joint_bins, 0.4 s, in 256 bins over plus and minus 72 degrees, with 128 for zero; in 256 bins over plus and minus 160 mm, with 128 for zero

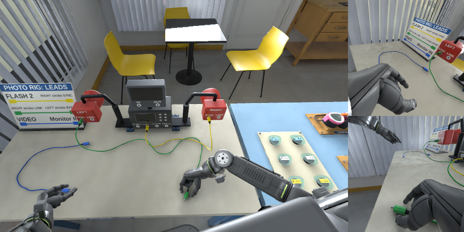R joints -4 42 -33 101 92 -59 -31, 270 -113 17, -55 42 -72, 60 80 1, 16, tips 12 20 104, 13 59 105, 5 37 62, -8 34 56, -18 33 49. L joints -43 61 -6 136 -17 -48 148, 360 282 129, 56 -53 -63, -56 -81 17, 15, tips 12 -20 104, 12 -59 105, 6 -37 63, -8 -34 56, -18 -33 50. Torso joints 880. Base. Head -15 50. Camera 125 -19 685, 62 -17 -77, -26 -97 0

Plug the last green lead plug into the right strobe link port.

128 128 128 127 128 127 127 45 128 130 128 128 126 128 128 128 128 128 128 128 129 128 129 128 128 128 128 128 128 128 49 128 128 128 128 128 128 128 128 128 128 128 128 128 128 128 128 128 128 128 128 128
